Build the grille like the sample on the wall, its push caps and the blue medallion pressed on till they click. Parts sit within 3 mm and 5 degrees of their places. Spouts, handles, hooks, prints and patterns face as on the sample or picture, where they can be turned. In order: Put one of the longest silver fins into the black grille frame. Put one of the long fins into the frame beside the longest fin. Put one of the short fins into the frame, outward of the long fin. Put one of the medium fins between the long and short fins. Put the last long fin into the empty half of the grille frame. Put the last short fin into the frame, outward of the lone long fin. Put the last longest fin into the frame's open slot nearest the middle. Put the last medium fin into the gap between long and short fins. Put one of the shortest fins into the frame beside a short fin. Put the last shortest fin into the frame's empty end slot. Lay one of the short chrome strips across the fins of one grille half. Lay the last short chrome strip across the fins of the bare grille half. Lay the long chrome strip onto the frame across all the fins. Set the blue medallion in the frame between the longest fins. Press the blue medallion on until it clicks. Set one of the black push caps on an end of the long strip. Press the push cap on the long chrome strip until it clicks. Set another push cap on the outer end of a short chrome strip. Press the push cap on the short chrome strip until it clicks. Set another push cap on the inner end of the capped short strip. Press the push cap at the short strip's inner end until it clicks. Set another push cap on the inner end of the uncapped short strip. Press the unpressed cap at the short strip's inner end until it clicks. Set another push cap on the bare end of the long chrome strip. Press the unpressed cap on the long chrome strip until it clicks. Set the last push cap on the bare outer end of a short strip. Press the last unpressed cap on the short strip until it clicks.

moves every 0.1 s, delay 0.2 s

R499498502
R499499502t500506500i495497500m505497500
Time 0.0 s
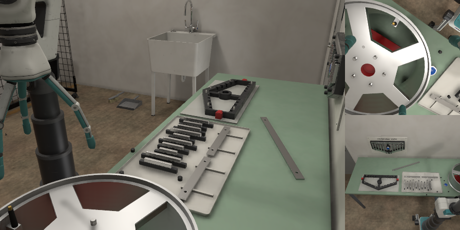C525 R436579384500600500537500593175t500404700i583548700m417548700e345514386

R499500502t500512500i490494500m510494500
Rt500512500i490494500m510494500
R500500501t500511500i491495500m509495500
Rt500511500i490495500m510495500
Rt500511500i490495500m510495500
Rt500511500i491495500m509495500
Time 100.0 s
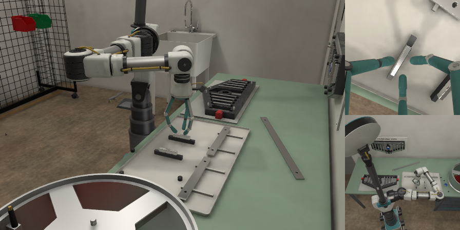C525 R508642525500600500460500409032t500478699i519511699m481512699e420571513

R499513501t500502500i498499500m501499500e497503501
Rt500507500i493496500m506496500
Rt500503500i495497499m505497499
Rt500518494i476486490m524486491
Rt500502500i498499500m501499500
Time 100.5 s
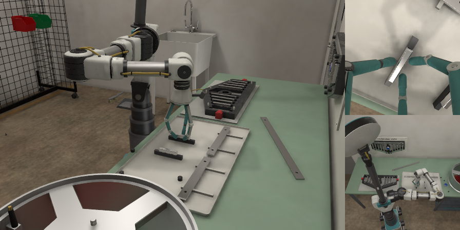C525 R508648525500600500460500409021t500483699i514508699m485509699e420571513

Rt500497501i504502502m500500502
Rt500513496i488491495m512491495
Rt500533485i463477478m536477478
R500497501t500547475i447469461m551469462
R499489502t500545476i455470466m544470466
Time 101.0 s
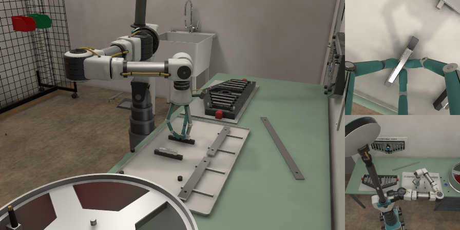C525 R508648525500600500460500409006t500486698i504505696m496505696e420572513

R500477503t500542479i454470466m545470466
R505460511t500542479i454469465m546469465
R512447523t500542478i453469464
R524451544e541500482
R534463562e563501476
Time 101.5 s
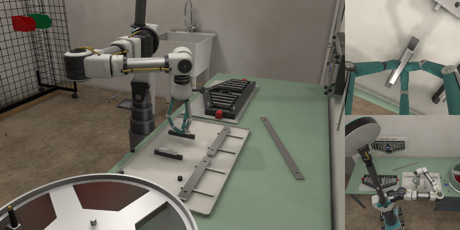C525 R509639527500600500460500409005t500488696i503506696m497506696e422571513

R541479576e582501474
R545489582e596501477
R546495585
R546498586
R546498587
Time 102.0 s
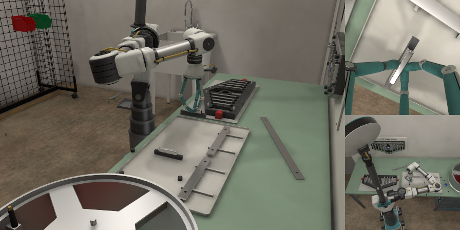C525 R524629554500600500460499408005t500488696i503506696m497506696e454571504

R546499587501500499500e616500517
R546499587e613498528
R546499587e609496540
R546499587e603496549
R546498587
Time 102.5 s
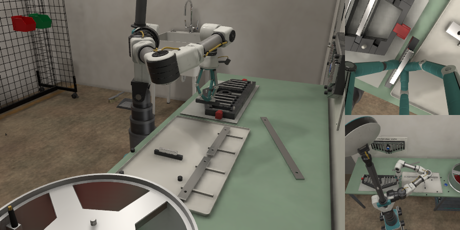C525 R543629586500600500460500409005t500488696i503506696m497506696e501571511

R546499587
R546499586
R546499586
R546499586
R546499586e553495576
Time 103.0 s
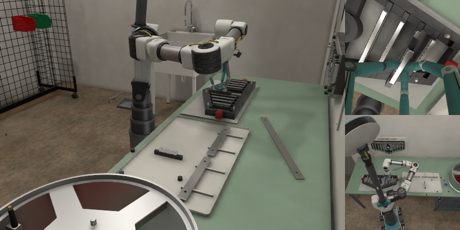C525 R559629616500600500460500409005t500488696i503506696m497506696e530570530

R546499586
R546499586
R546498586
R546499586
R547499586
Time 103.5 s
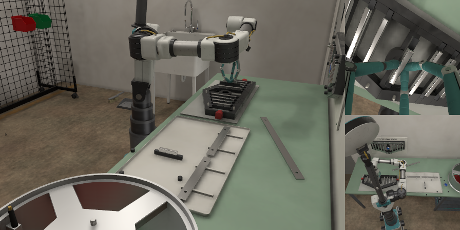C525 R579629652499600500460500408005t500488696i503506696m497506696e554568568

R546500585
R545502583
R541508575
R535515563
R524520543501500498500
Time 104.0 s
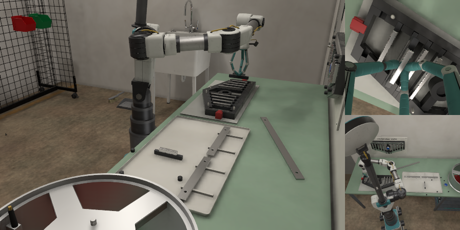C525 R596630684499600500460499409005t500488696i503506696m497506696e560567604

R513522524
R505516510
R501509503
hold
hold
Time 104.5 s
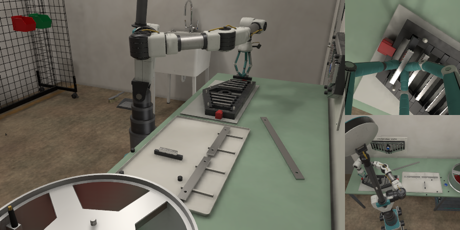C525 R602637695500600501460501409005t500488696i503506696m497506696e558570617

hold
hold
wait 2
R498499499
hold
hold
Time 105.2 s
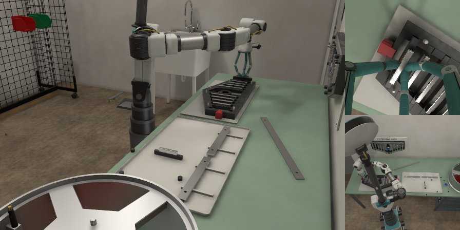C525 R602638695501600501460501409005t500488696i503506696m497506696e558570617

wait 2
R500502502499500500500
R500504502498501501500
R500506502
R500506501
R499506501499500500500
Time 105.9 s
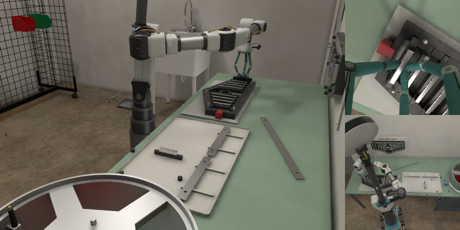C525 R602638695500600500459500409005t500488696i503506696m497506696e558570618

R499507501
R499509501
R499510501
R499509501
R499507501t500533485i463475475m536475475
